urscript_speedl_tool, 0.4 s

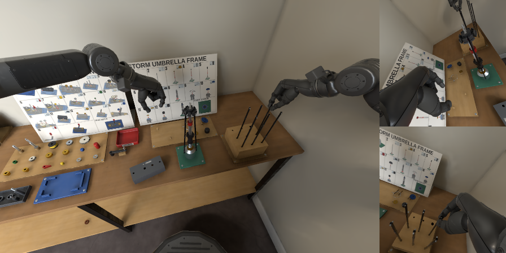R 294 357 418, -32 95 2, -15 -7 99, 0, tips 15 41 125, 16 55 126, 6 44 69, -10 40 62, -21 40 56. L -130 370 429, 0 100 0, -83 0 -55, 20, tips 15 -22 124, 15 -71 125, 6 -44 75, -10 -41 66, -21 -39 59. Base. Head 1 44. Camera 593, 0 74 67, 100 0 0

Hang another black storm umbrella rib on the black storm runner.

speedl(in_tool([0.012, 0.002, -0.034, 0.00, 0.00, 0.00]), a=5) # right
rq_move(255) # right
set_thumb([0.000, 0.000, 0.000]) # right
set_index([0.000, 0.000, 0.000]) # right
set_middle([0.000, 0.000, -0.006]) # right
set_ring([0.000, 0.001, -0.003]) # right
set_little([0.000, 0.001, -0.003]) # right
speedl(in_tool([0.000, 0.000, 0.000, 0.00, 0.00, 0.00]), a=5) # left
rq_move(201) # left
set_thumb([0.000, 0.000, 0.000]) # left
set_index([0.000, 0.000, 0.000]) # left
set_middle([0.000, 0.000, 0.000]) # left
set_ring([0.000, 0.000, 0.000]) # left
set_little([0.000, 0.000, 0.000]) # left
set_base([0.000, 0.000, 0.000])
set_head([0.00, 0.00])
